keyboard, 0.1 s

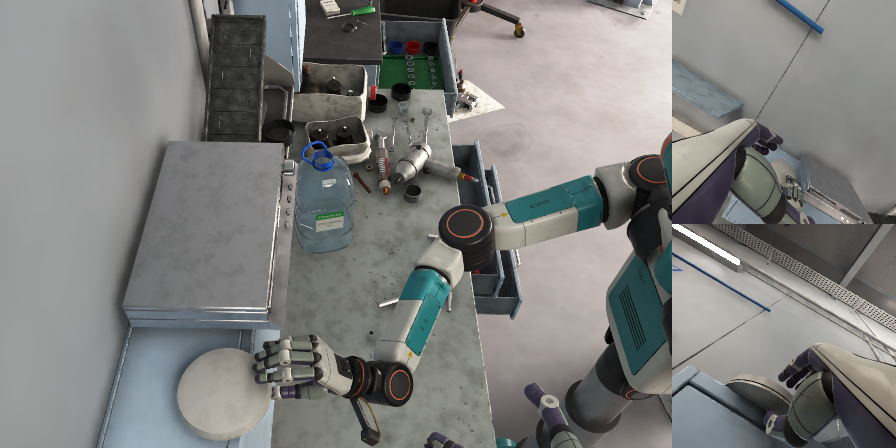R -93 827 370, -98 -2 -19, 2 -100 1, 44, tips 15 18 122, 21 77 123, 4 77 123, -12 77 120, -27 79 107. L 152 568 217, -41 31 86, 90 0 43, 93, tips 15 10 122, 21 -103 119, 4 -105 123, -13 -106 119, -28 -102 98. Camera 841, 1 78 63, 100 -1 0

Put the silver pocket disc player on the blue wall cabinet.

R> d10 w2 l3 z2
